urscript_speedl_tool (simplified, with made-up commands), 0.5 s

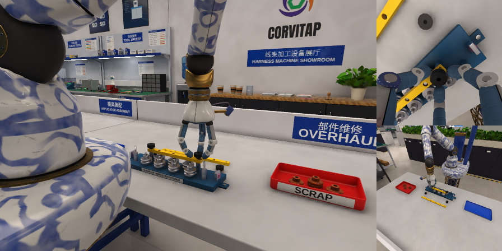R 30 215 604, 0 100 0, -27 0 -96, 30, tips 0 -23 147, 20 11 146, -20 12 146. Base. Camera 1111, 0 22 98, 100 0 0

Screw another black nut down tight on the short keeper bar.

speedl(in_tool([0.000, -0.001, 0.001, 0.00, 0.00, 0.13]), a=5)
rq_move(241)
set_thumb([0.000, 0.001, -0.001])
set_index([-0.009, -0.005, 0.000])
set_middle([0.003, 0.000, 0.000])
set_base([0.000, 0.000, 0.000])
